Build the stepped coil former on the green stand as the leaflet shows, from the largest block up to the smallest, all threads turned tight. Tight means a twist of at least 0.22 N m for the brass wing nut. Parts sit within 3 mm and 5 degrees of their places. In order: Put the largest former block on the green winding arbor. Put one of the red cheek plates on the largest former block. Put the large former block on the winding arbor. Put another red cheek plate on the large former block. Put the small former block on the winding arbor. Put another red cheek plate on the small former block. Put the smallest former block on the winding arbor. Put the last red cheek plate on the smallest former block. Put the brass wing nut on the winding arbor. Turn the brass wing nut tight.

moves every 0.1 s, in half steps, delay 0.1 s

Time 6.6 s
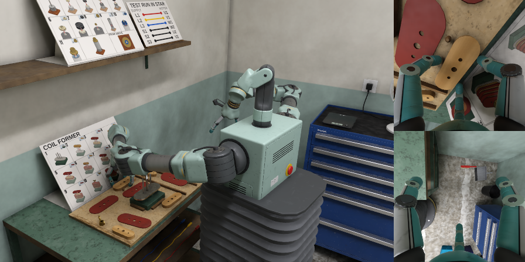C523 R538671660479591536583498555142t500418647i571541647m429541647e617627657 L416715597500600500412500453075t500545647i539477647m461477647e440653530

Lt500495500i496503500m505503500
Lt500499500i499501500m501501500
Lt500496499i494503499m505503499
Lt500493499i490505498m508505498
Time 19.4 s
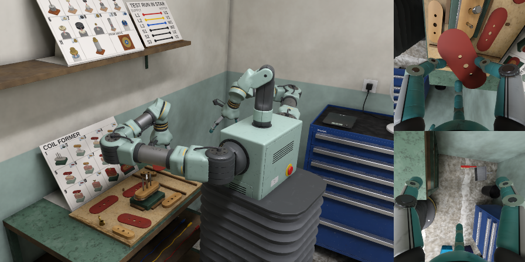C523 R538671660479591536583498555142t500418647i571541647m429541647e617627657 L463677580499599510400499495059t500541646i530481646m470481646e431630510

L454504406490590517500
L457514414491580515500
L468524431491560511500
L478528452493540507500
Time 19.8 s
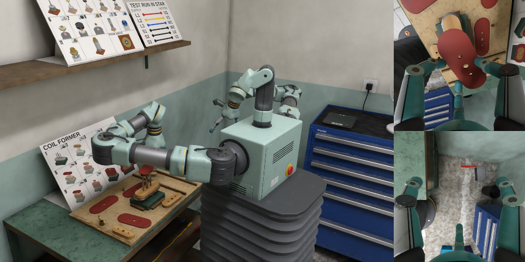C523 R538671660479591536583498555142t500418647i571541647m429541647e617627657 L456677567494600508407492537059t500541646i530481646m470481646e429626500

L488524473
L495514486
hold
hold
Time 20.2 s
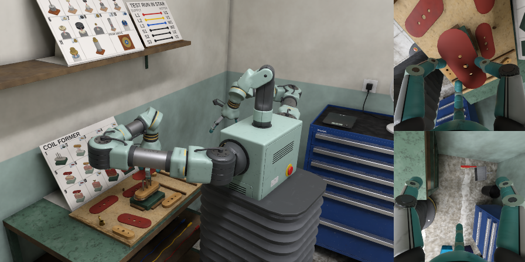C523 R538671660479591536583498555142t500418647i571541647m429541647e617627657 L453681561492600506415490552059t500541646i530481646m470481646e428626494

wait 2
L502500498502500502500
L502502498502500504500
L502504498
L502508498
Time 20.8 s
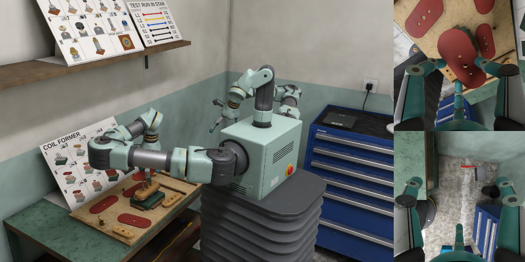C523 R538671660479591536583498555142t500418647i571541647m429541647e617627657 L453682561492599506416489553059t500541646i530481646m470481646e428626494

L502510498
L500512498
L500510498
L500510496
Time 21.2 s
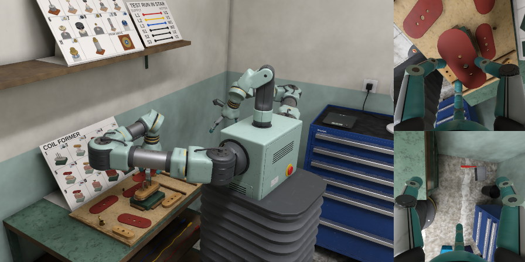C523 R538671660479591536583498555142t500418647i571541647m429541647e617627657 L453684561491599507416488553059t500541646i530481646m470481646e428628494

L500510496
L502512496
L500512498
L500510498
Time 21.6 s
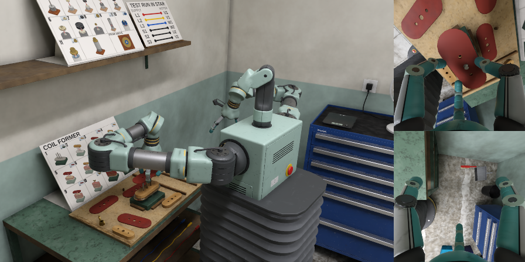C523 R538671660479591536583498555142t500418647i571541647m429541647e617627657 L453686561491599507416488553059t500541646i530481646m470481646e428629494

L500506498
hold
hold
hold
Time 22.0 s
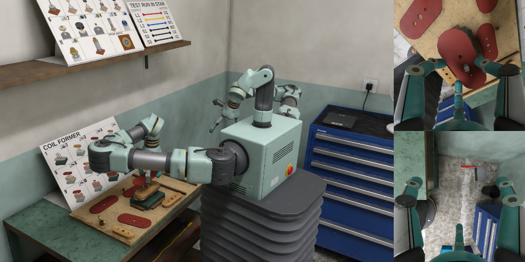C523 R538671660479591536583498555142t500418647i571541647m429541647e617627657 L453687561491599507416488553059t500541646i530481646m470481646e428630494

L502514498
L502530498
L502544498
L500548498
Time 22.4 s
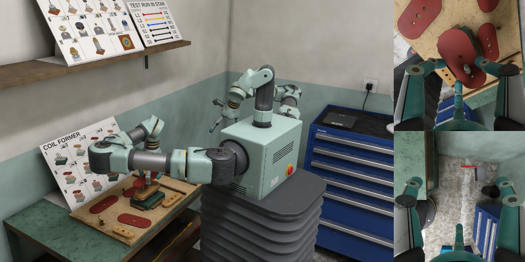C523 R538671660479591536583498555142t500418647i571541647m429541647e617627657 L453690561491599507416488553059t500541646i530481646m470481646e428631494

L500548498
L500546496
L500536496
L500524496
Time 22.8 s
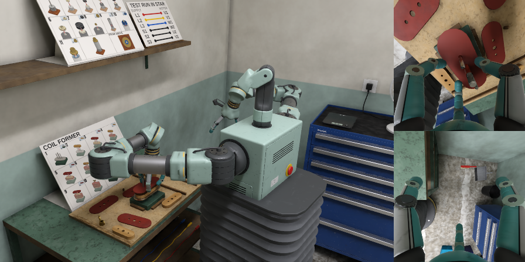C523 R538671660479591536583498555142t500418647i571541647m429541647e617627657 L453698561491599506416489553059t500541646i530481646m470481646e428637494

L500512498t500496500i500502500m500502500
Lt500501500i505499500m494499501
Lt500504500i509497501m491497501
Li509497501m491497501
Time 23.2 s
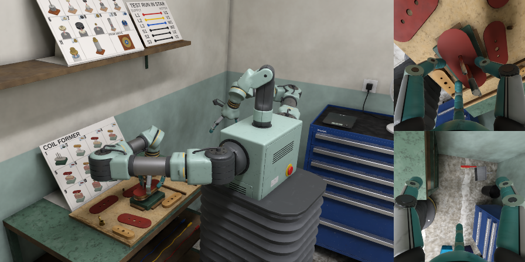C523 R538671660479591536583498555142t500418647i571541647m429541647e617627657 L453700561490599507416488552063t500542646i532480646m468480646e428638494

Lt500504500m493497500
Lt500503500i502499500m497499500
hold
hold
Lt500501501
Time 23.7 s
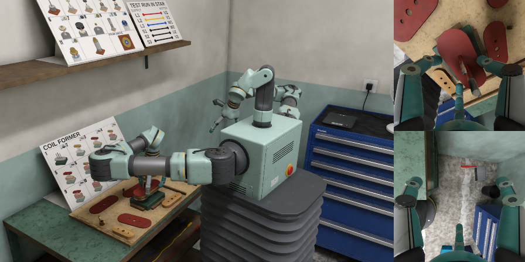C523 R538671660479591536583498555142t500418647i571541647m429541647e617627657 L453700561490599507416488553076t500546647i539477647m460477647e428638494

hold
Lt500500501
Lt500499500
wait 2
Lt500499500
L502494496
L505468494
L507434493
L511392491
L515362489
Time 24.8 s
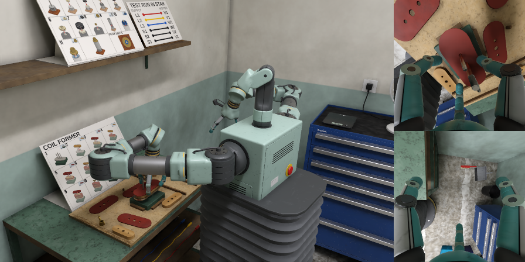C523 R537671660479591536583498555142t500418647i571541647m429541647e617627657 L454695561490599507416488552076t500546647i539477647m460477647e428633494

L527344490502500500500
L543346492502502500500t500495500i496502500m504502500
L577386497500504496500m509505500
L604440499495506491500t500495500i495503500m505502500
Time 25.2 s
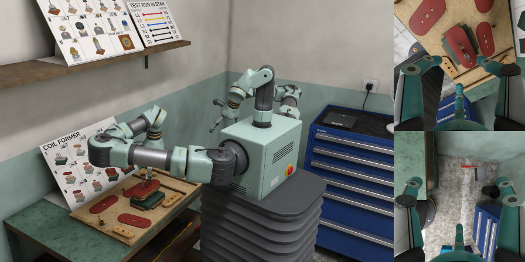C523 R538671660479591536583498555142t500418647i571541647m429541647e617627657 L457675560490599508416488552074t500545647i539478647m461478647e429622494

L612516500489506487500t500494500i495503500m505502500
L600578501487504485500i495503500m503502500
L572626500487502487500t500496499i496502499m505503499
L548648498491502489500i498501500m502501500
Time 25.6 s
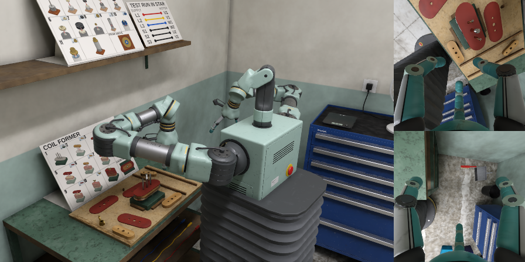C523 R538671660479591536583498555142t500418647i571541647m429541647e617627657 L474674560496600503417495555058t500537647i532481647m468481647e430625507

L528648497t500499500
L514636495
L507610495
L504582496
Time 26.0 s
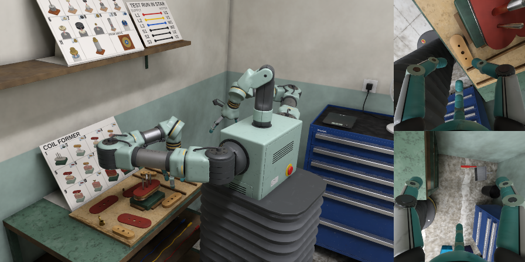C523 R537671660479591536583498555142t500418647i571541647m429541647e617627657 L479697560500600500417500556055t500535647i531482647m469482647e431640510

L502550496
L500526498
hold
hold
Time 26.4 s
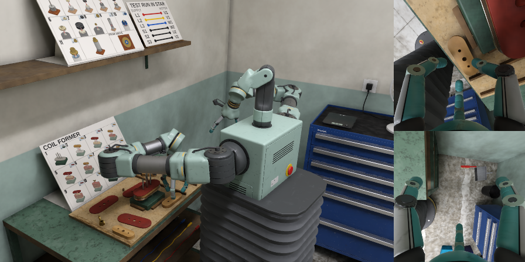C523 R538671660479591536583498555142t500418647i571541647m429541647e617627657 L479705560500600500417500556055t500535647i531482647m469482647e431645509

hold
hold
L500508496
L498520496
L498530496
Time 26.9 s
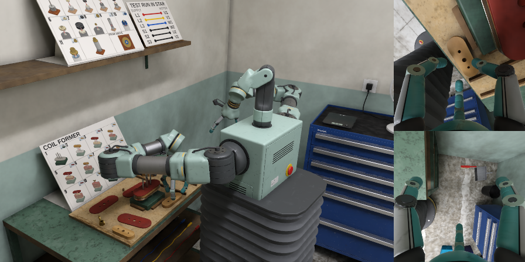C523 R538671660479591536583498555142t500418647i571541647m429541647e617627657 L479707560500600500417500556055t500535647i531482647m469482647e431646509

L498532496
L500528496
L500520498
L500512498
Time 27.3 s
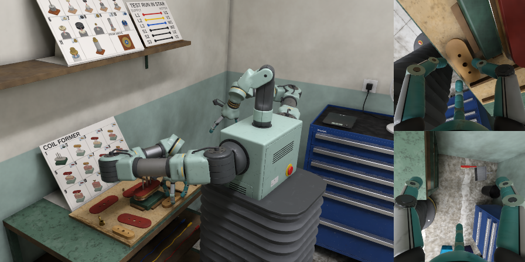C523 R538671660479591536583498555142t500418647i571541647m429541647e617627657 L479711560500600500417500556055t500535647i531482647m469482647e431649509

hold
hold
Lt500495500i496502500m504502500
Lt500489500i490506500m510506500
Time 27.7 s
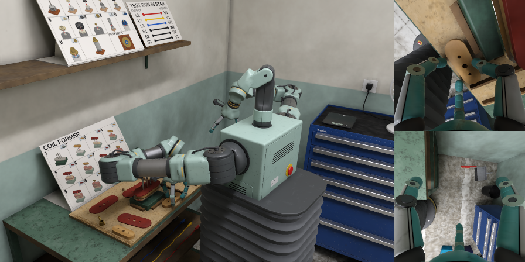C523 R538671660479591536583498555142t500418647i571541647m429541647e617627657 L479712560500600500417500556054t500535647i530483647m470482647e431649509

Lt500496499i495503499m504503499
Lt500492498i490506497m509506497
hold
hold
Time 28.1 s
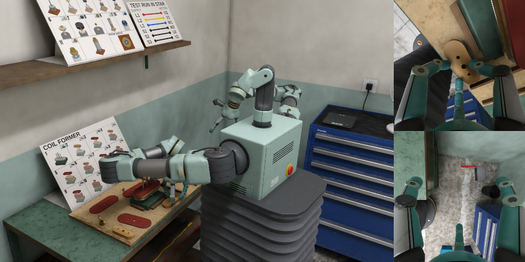C523 R538671660479591536583498555142t500418647i571541647m429541647e617627657 L479712560500600500417500556039t500529646i521486646m478486646e431649509

Li496504498
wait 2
L500474496
L498446496
L492408497
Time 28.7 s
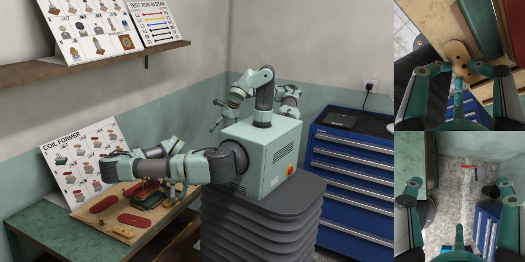C523 R538671660479591536583498555142t500418647i571541647m429541647e617627657 L479711560500600500417500556036t500530647i520486645m480486645e431648509

L484382499
L470370499
L454368502500498500500
L432380502
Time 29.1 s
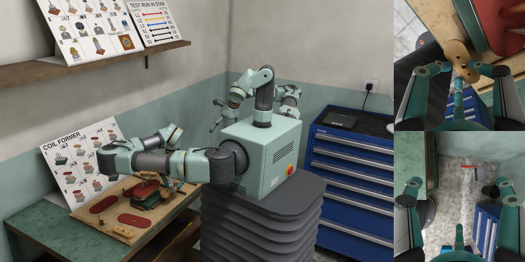C523 R538671660479591536583498555142t500418647i571541647m429541647e617627657 L477696560500600500417500556036t500530647i520486645m480486645e430638508

L413394504500496500500
L401422503
L399446503500496500500
L414474500500496502500
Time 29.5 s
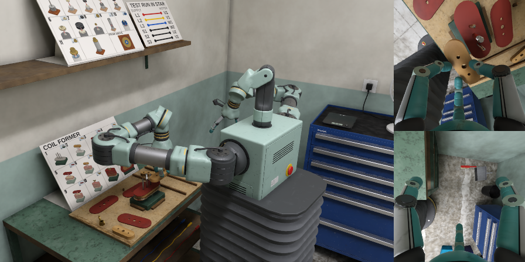C523 R538671660479591536583498555142t500418647i571541647m429541647e617627657 L463678562500600500416500554036t500530647i520486645m480486645e429624499

L434492500
L460502498
hold
hold
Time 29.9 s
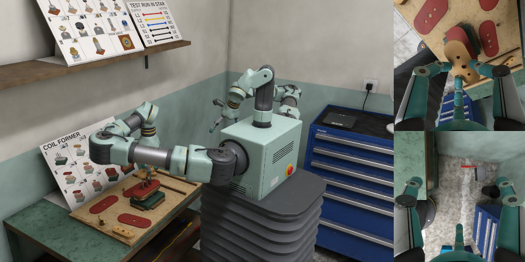C523 R537671660479591536583498555142t500418647i571541647m429541647e617627657 L453677562500600500415500553036t500530647i520486645m480486645e429623496

hold
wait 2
L502500498502500500500
L502502498502498500500
L502506498
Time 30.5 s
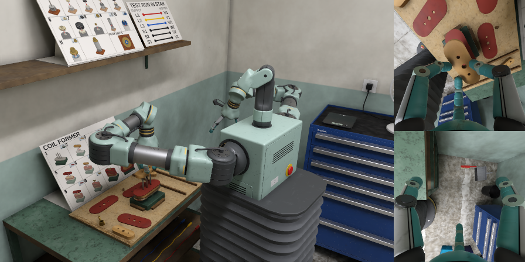C523 R538671660479591536583498555142t500418647i571541647m429541647e617627657 L452677562499600500415499553036t500530647i520486645m480486645e429623496

L502508498
L502510498
L500512498
L500512498
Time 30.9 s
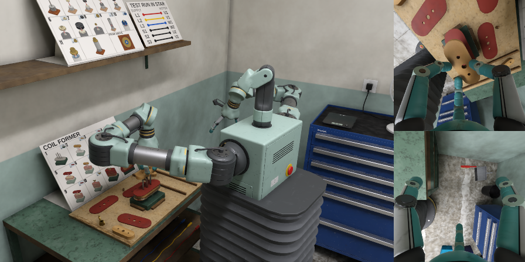C523 R538671660479591536583498555142t500418647i571541647m429541647e617627657 L452679562499600501415499552036t500530647i520486645m480486645e429625496

L500512498
L500510498
L500510498
L500512498
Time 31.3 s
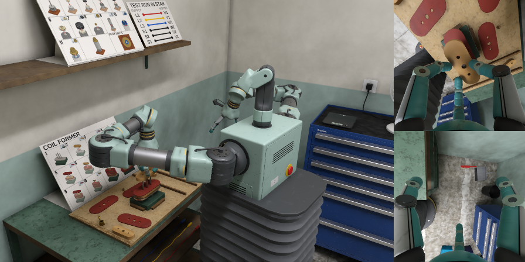C523 R538671660479591536583498555142t500418647i571541647m429541647e617627657 L452681562499600501415499552036t500530647i519486645m480486645e428626496

L500512498
hold
hold
hold
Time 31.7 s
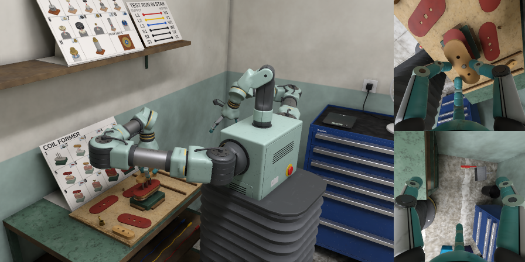C523 R538671660479591536583498555142t500418647i571541647m429541647e617627657 L452683562499600501415499552036t500529647i520486645m480486645e428627496

hold
L500520498
L500542498
L500560498
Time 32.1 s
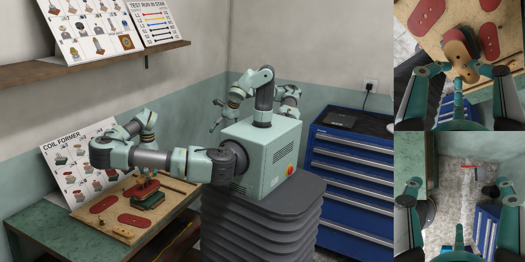C523 R538671660479591536583498555142t500418647i571541647m429541647e617627657 L452685562499600501415499552036t500529647i520486645m480486645e428628496

L500564498
L500550498
L502532498t500494498m502504499
L500514498t500497499i501502500m499502500
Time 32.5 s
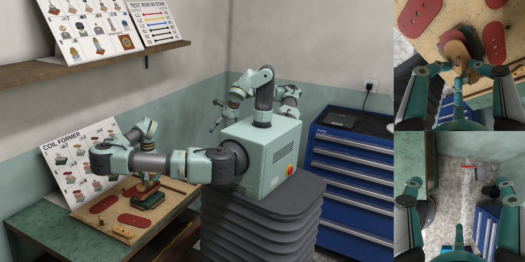C523 R538671660479591536583498555142t500418647i571541647m429541647e617627657 L452694562499600501415499552036t500529647i520486645m480486645e428634496

Lt500503500i507499501m493499501
Lt500507500i512496502m489496502
Lt500508500i512496501m488496501
Lt500505500i507497501m493497501
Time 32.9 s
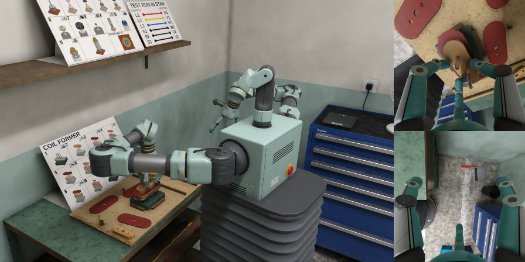C523 R538671660479591536583498555142t500418647i571541647m429541647e617627657 L452695562499600501415499552053t500535647i529483647m471483647e428634496

L502498496
hold
hold
hold
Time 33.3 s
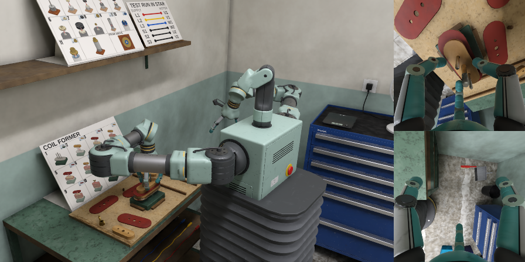C523 R538671660479591536583498555142t500418647i571541647m429541647e617627657 L452695562499600501415499552058t500537647i532482647m468482647e428634496

L500470498t500504500i503498500m497498500
L500438498502500500500t500511500i510494500m490494500
L492400495504500504500
L479382490509500509500
L441398481518500522500
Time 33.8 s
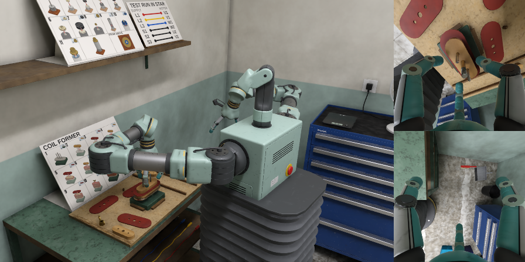C523 R537671660479591536583498555142t500418647i571541647m429541647e617627657 L451686562498600502415497552077t500547647i540477647m460477647e428627494

L402430473525500530500
L372474469523500530500
L356508467
L356542469502502504500
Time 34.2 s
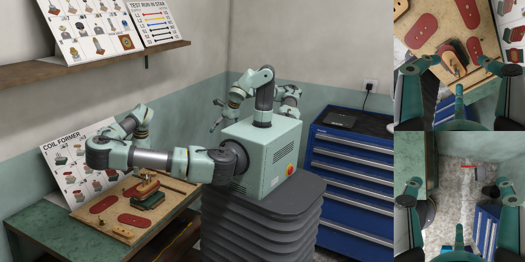C523 R538671660479591536583498555142t500418647i571541647m429541647e617627657 L437675559484598513416480551080t500548647i542476647m458476647e428624482

L364566472491502489500
L382592475482500478500
L401610481478500474500
L427618485480500476500
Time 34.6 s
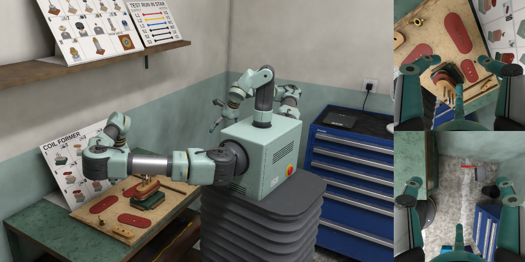C523 R537671660479591536583498555142t500418647i571541647m429541647e617627657 L416686555490599509416487552080t500548647i542476647m458476647e428629480

L451616490485500483500
L473598492
L488576495496500496500
L496546496
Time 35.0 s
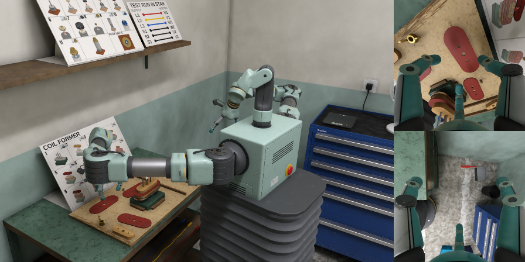C523 R537671660479591536583498555142t500418647i571541647m429541647e617627657 L408702553500600501415500553080t500548647i542476647m458476647e428636485

hold
hold
hold
hold
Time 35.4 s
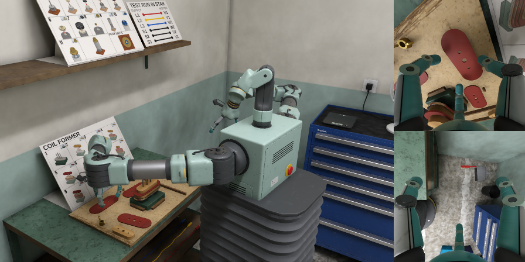C523 R538671660479591536583498555142t500418647i571541647m429541647e617627657 L408708553500600500415500553080t500548647i542476647m458476647e428639486

hold
hold
L502496500
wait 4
L502510498
L502520498
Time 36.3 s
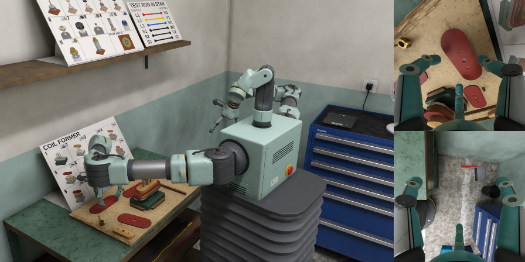C523 R537671660479591536583498555142t500418647i571541647m429541647e617627657 L408708553500600500415500553080t500548647i542476647m458476647e428639486

L502530496
L500532498
L500528498
L502522498
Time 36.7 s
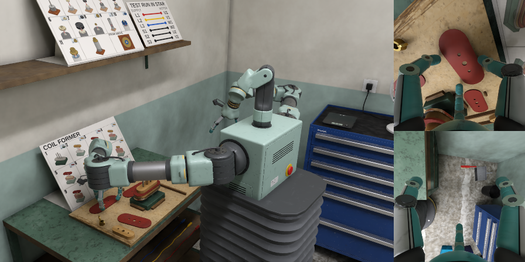C523 R537671660479591536583498555142t500418647i571541647m429541647e617627657 L408713553500600500415500553080t500548647i542476647m458476647e428641486

hold
L502504498
hold
Lt500496500i496502500m504502500
Lt500488500i490506500m510506500
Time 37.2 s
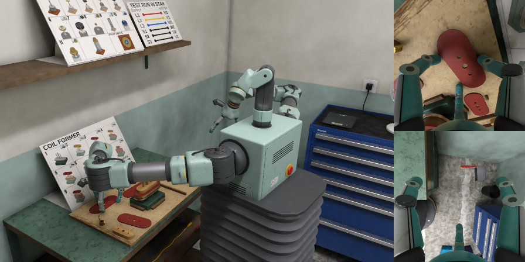C523 R538671660479591536583498555142t500418647i571541647m429541647e617627657 L408715553500600500415500553080t500548647i542476647m458476647e428643486

Lm510506500
Lt500500499i499500499m501501499
Lt500497499i495503498m505504498
Lt500496499i495504498m506505498
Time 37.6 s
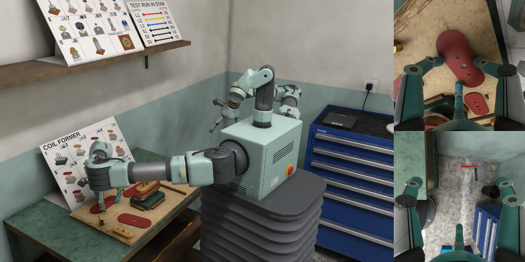C523 R538671660479591536583498555142t500418647i571541647m429541647e617627657 L408715553500600500415500553066t500540646i536478647m465479647e428643486

Lt500494500i493505499m507505499
hold
Lt500495499
hold
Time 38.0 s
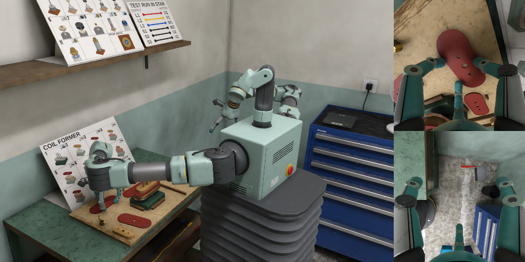C523 R538671660479591536583498555142t500418647i571541647m429541647e617627657 L408715553500600501415500553059t500539646i531480646m470480646e428643486

hold
L500472498
L500440498
L504396498
L512366499
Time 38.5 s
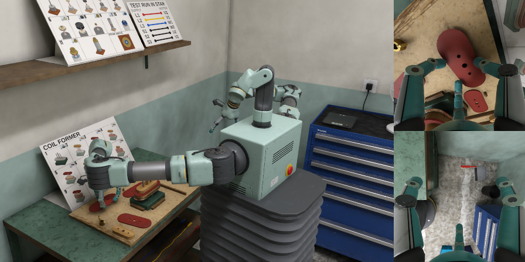C523 R537671660479591536583497555142t500418647i571541647m429541647e617627657 L408708553500600500415500553059t500539646i530480646m470480646e428639486

L538358503
L565364510
L599388517498500500500
L622410523
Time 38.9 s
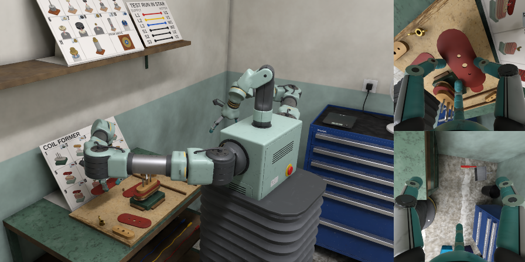C523 R538671659479591536583498555142t500418647i571541647m429541647e617627657 L414690554500600501415500553059t500540646i530480646m470480646e428630485

L640436527
L648454527
L644474525
L631486522
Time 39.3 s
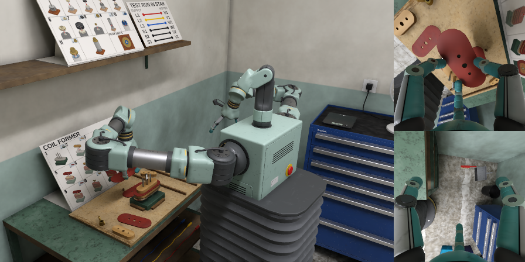C523 R538671660479591536583498555142t500418647i571541647m429541647e617627657 L435680559500600500415500553059t500540646i530480646m470480646e428624488

L605498515
L577504511
L548506506
hold
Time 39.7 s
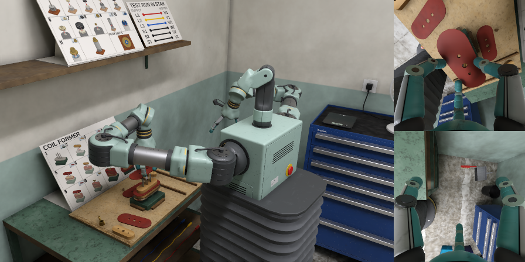C523 R538671660479591536583498555142t500418647i571541647m429541647e617627657 L451679562500600500415500553059t500540646i530480646m470480646e428624495

hold
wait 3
L503500494
L503502494
L503502494
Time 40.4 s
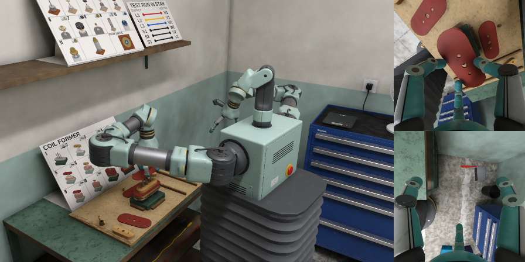C523 R538671660479591536583498555142t500418647i571541647m429541647e617627657 L453680562500600500415500553059t500540646i530480646m470480646e428625496

L502502496
L502504496
L502508496
L500510496
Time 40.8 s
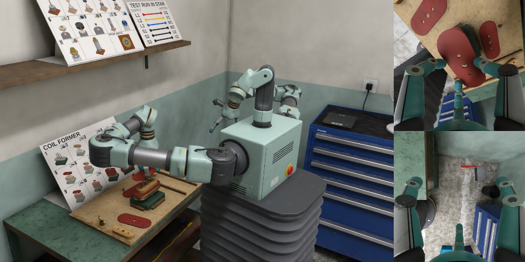C523 R538671660479591536583498555142t500418647i571541647m429541647e617627657 L453681562500600500415500553059t500540646i530480646m470480646e428626496

L500510496
L500510498
L500510498
L500510498
